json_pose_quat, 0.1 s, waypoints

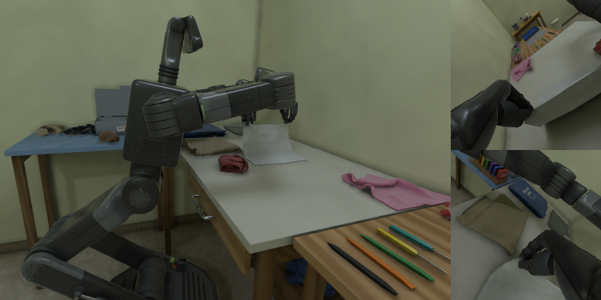R 396 209 961, 3 0 -100, -26 97 -1, 0, tips 16 40 126, 22 54 126, 6 52 127, -11 43 120, -27 49 109. L 608 266 961, 5 -19 -98, -26 95 -19, 0, tips 14 -46 123, 22 -50 125, 4 -46 124, -13 -47 122, -28 -49 110. Base. Camera 105 -900 1139, 17 95 -26, 99 -17 4
{"right": {"position": [0.396, 0.209, 0.961], "rotation": [0.014, -0.131, 0.991, -0.003], "gripper": 0.000, "thumb": [0.016, 0.040, 0.126], "index": [0.022, 0.054, 0.126], "middle": [0.006, 0.052, 0.127], "ring": [-0.011, 0.043, 0.120], "little": [-0.027, 0.049, 0.109]}, "left": {"position": [0.608, 0.266, 0.961], "rotation": [0.012, -0.134, 0.986, -0.096], "gripper": 0.000, "thumb": [0.014, -0.046, 0.123], "index": [0.022, -0.050, 0.125], "middle": [0.004, -0.046, 0.124], "ring": [-0.013, -0.047, 0.122], "little": [-0.028, -0.049, 0.110]}, "base": [0.000, 0.000, 0.000]}

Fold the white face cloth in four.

{"right": {"position": [0.399, 0.191, 0.953], "rotation": [0.017, -0.135, 0.991, 0.003], "thumb": [0.020, 0.077, 0.107], "index": [0.019, 0.034, 0.117], "middle": [0.005, 0.038, 0.120], "little": [-0.028, 0.050, 0.109]}, "left": {"position": [0.612, 0.245, 0.952], "rotation": [0.014, -0.134, 0.985, -0.105], "thumb": [0.019, -0.073, 0.108], "index": [0.019, -0.031, 0.117], "middle": [0.005, -0.040, 0.120], "little": [-0.027, -0.049, 0.110]}}
